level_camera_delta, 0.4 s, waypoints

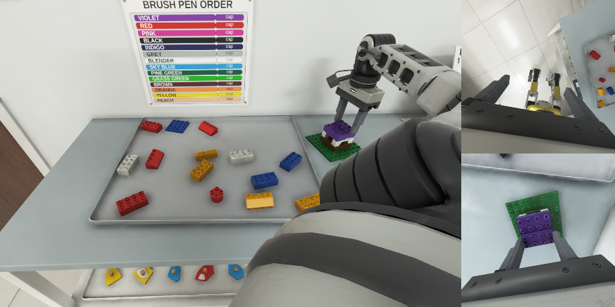R 344 366 566, 0 100 0, -33 0 94, 57. L -359 58 -6, 0 100 0, 60 0 80, 110. Base. Head -53 41. Camera 446, 0 65 76, 100 0 0

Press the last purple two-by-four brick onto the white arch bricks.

R501514500500500500497 L500501500 B500500500 E500500
